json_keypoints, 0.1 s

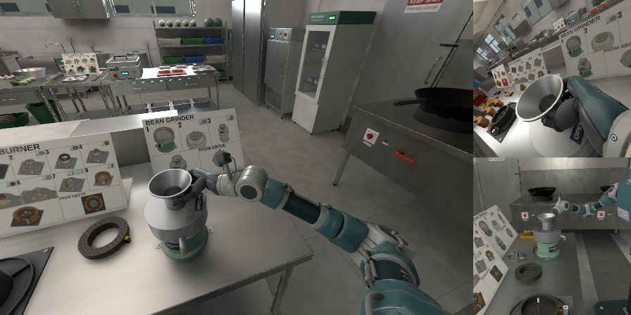R 542 -73 209, 10 91 -41, 99 -10 0, 49, tips 16 17 124, 21 81 125, 4 81 125, -13 78 121, -25 81 108. Base. Camera 129 -47 597, 72 -39 -57, -47 -88 0
{"arm": {"points": [530.2, -182.6, 257.6, 507.6, -69.9, 208.9, 576.1, -77.1, 209.1], "thumb": [15.7, 16.8, 124.3], "index": [21.0, 80.7, 125.3], "middle": [4.0, 80.8, 124.7], "ring": [-12.6, 78.1, 120.9], "little": [-24.7, 81.1, 108.4]}, "base": [0.0, 0.0, 0.000]}

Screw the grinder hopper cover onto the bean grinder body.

{"arm": {"points": [509.4, -175.3, 255.8, 515.5, -62.4, 207.4, 567.1, -78.2, 207.2], "thumb": [18.6, 52.3, 113.5], "index": [19.9, 58.6, 121.5], "middle": [3.9, 70.8, 122.3], "ring": [-12.5, 75.4, 120.7], "little": [-26.8, 80.8, 108.6]}, "base": [0.1, 0.1, 0.000]}
